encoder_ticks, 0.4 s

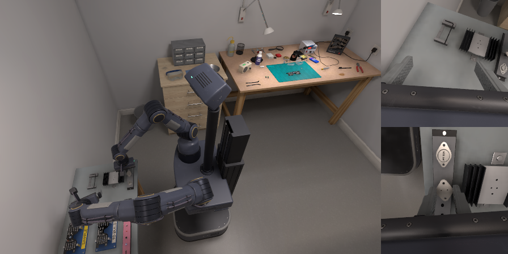R joints -47 47 -35 98 8 49 97, 457 -54 44, 0 0 -100, 99 12 0, 28. L joints 9 44 13 69 17 56 97, 632 110 152, 22 -68 -70, -95 -31 0, 110. Torso joints 443. Base. Camera 179 595 1150, -11 -65 -75, -98 18 0
1512,2579,1648,3161,2140,2602,3152,28,2150,2546,2198,2832,2243,2683,3149,110,443,0,0,2048

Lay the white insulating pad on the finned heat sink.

1629,2564,1795,3081,2002,2648,2655,26,2150,2546,2198,2832,2243,2683,3148,110,444,0,0,2048
